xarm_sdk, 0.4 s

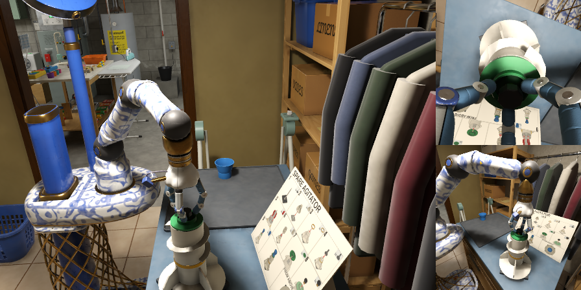R 379 -455 265, 2 0 -100, 19 98 1, 37, tips 0 -26 146, 23 13 147, -23 13 147. Base. Camera 457 -1264 803, 2 92 -39, 100 -4 -4
arm.set_servo_cartesian([379.0, -454.5, 264.9, 179.6, 1.1, 169.2])
arm.set_gripper_position(220)
arm.move_thumb(0.0, -26.1, 146.4)
arm.move_index(23.3, 13.2, 146.6)
arm.move_middle(-22.7, 13.1, 146.8)
base.move(0.0, 0.0, 0.0)

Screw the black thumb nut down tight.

arm.set_servo_cartesian([379.2, -454.2, 265.7, 179.4, 1.3, 168.4])
arm.set_gripper_position(201)
arm.move_thumb(0.0, -24.2, 146.4)
arm.move_index(20.3, 12.1, 146.6)
arm.move_middle(-19.6, 11.1, 146.8)
base.move(-0.1, -0.1, 0.0)
